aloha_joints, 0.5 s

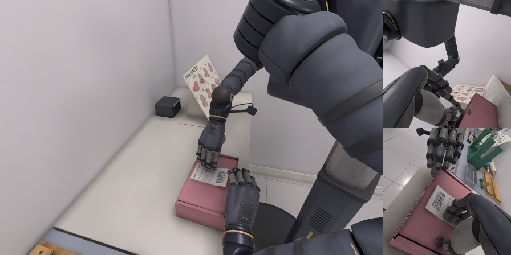R joints 58 -5 -106 97 64 -46 -13, 200 206 86, 1 2 -100, -47 88 1, 35, tips 15 22 124, 21 72 125, 4 71 125, -13 72 122, -28 74 109. L joints -63 6 30 97 136 -99 -158, 74 245 114, 74 -54 -41, -2 58 -81, 26, tips 15 -26 125, 21 -67 125, 4 -67 125, -12 -68 122, -27 -70 109. Torso joints 784. Base. Camera -113 552 543, 65 -51 -56, -64 -77 -4
[-1.092, 0.104, 0.523, 1.686, 2.373, -1.732, -2.751, 0.27, 0.015, -0.026, 0.125, 0.021, -0.067, 0.125, 0.004, -0.067, 0.125, -0.012, -0.068, 0.122, -0.027, -0.070, 0.109, 1.014, -0.090, -1.845, 1.694, 1.113, -0.805, -0.220, 0.37, 0.015, 0.022, 0.124, 0.021, 0.072, 0.125, 0.004, 0.071, 0.125, -0.013, 0.072, 0.122, -0.028, 0.074, 0.109, 0.784, 0.000, 0.000, 0.000]

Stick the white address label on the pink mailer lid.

[-1.087, 0.110, 0.526, 1.686, 2.378, -1.730, -2.742, 0.27, 0.015, -0.026, 0.125, 0.021, -0.067, 0.125, 0.004, -0.067, 0.125, -0.012, -0.068, 0.121, -0.027, -0.070, 0.109, 0.997, -0.089, -1.862, 1.665, 1.114, -0.793, -0.238, 0.35, 0.019, 0.025, 0.125, 0.021, 0.072, 0.125, 0.004, 0.076, 0.127, -0.013, 0.072, 0.122, -0.028, 0.075, 0.109, 0.783, 0.000, 0.000, 0.000]
